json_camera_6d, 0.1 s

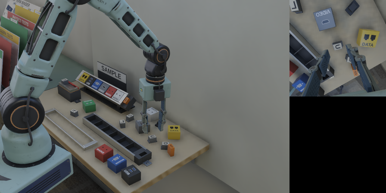R 30 106 1223, -3 88 47, 94 -13 31, 47. Base. Camera 744, 2 -88 -48
{"arm": {"position": [0.030, 0.106, 1.223], "rotation": [-0.332, -0.452, 0.828, 0.943, -0.134, 0.305], "gripper": 0.047}, "base": [0.000, 0.000, 0.000]}

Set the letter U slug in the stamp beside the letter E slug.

{"arm": {"position": [0.030, 0.114, 1.227], "rotation": [-0.337, -0.451, 0.826, 0.941, -0.142, 0.306], "gripper": 0.047}, "base": [0.000, 0.000, 0.000]}
